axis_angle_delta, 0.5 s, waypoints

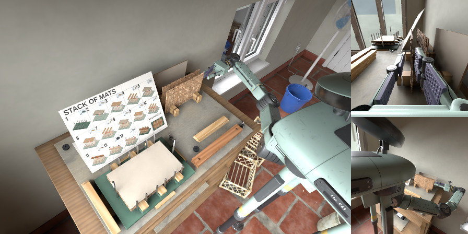R 770 -22 150, -28 96 -2, 96 28 -2, 21. Base. Camera 22 644 891, 55 -36 -76, -44 -89 11

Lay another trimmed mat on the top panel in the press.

position: -0.7 4.0 0.0; rotation: 0.58 -0.35 -0.74 2.0
base: 0.0 0.0 0.0
